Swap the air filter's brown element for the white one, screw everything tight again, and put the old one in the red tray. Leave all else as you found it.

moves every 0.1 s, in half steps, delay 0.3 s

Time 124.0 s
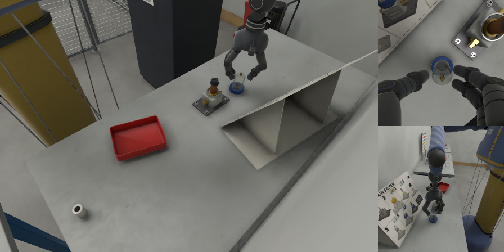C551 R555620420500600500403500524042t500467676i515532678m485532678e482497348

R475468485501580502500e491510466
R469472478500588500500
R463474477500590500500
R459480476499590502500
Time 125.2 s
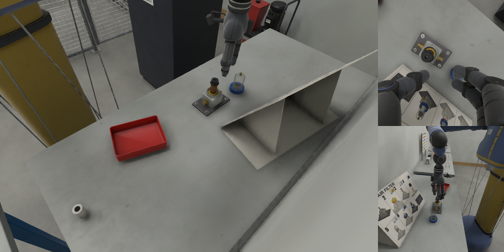C551 R535605406501600500546500589044t500466676i515532678m485532678e472501321

R473520486499568502500e489502480
R483528493500552500500e500478494
R492530498500530500500e504468501
R498528501e509472511
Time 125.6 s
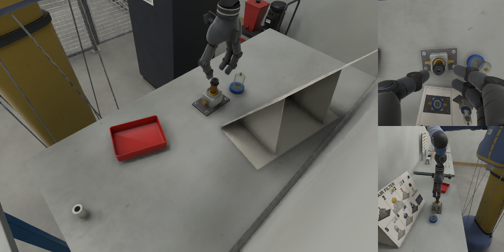C551 R527608401500600500588500547044t500466676i515532678m485532678e469500315

R499516502e506486508
Re500496500
hold
hold
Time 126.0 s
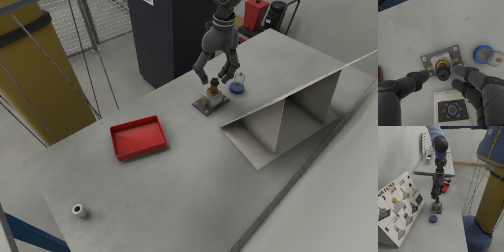C551 R527614400500600499594500535044t500466676i515532678m485532678e471494316

hold
R499498504
R500498506
hold
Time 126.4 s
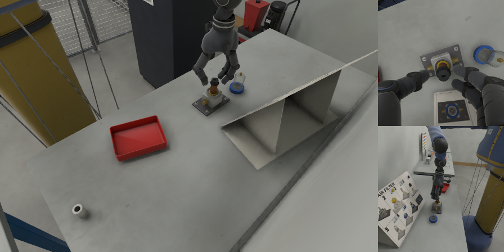C551 R527614400500600500594500535044t500466676i515532678m485532678e470493316

hold
R499498504
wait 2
Rt500505500i500495500m500495500e505492506
Re505482506
Ri500495500m500495500e506476508
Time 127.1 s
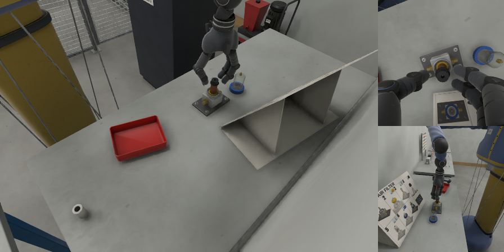C551 R527614401500600500593500536044t500466676i515532678m485532678e471493316

R499496502500498500500t500505500i500495500m500495500
Ri500495500m500495500e501492502
Rt500504500i500495500m500495500
Rt500504500i500495500m500495500
